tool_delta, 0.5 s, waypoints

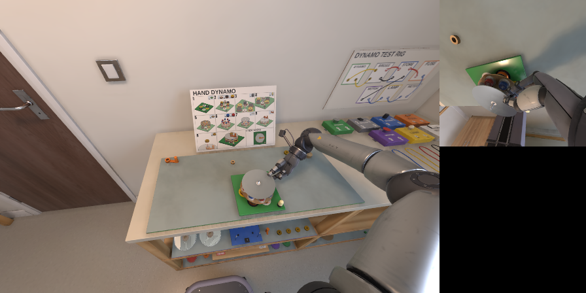R 191 466 330, -85 16 -50, 17 99 2, 0, tips 13 33 104, 19 42 106, 5 44 105, -9 36 47. Base. Camera 544, 0 69 72, 100 0 0

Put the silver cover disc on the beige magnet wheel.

R501511502508499499501t501511496i499495497m499496498r500500500 B500500500
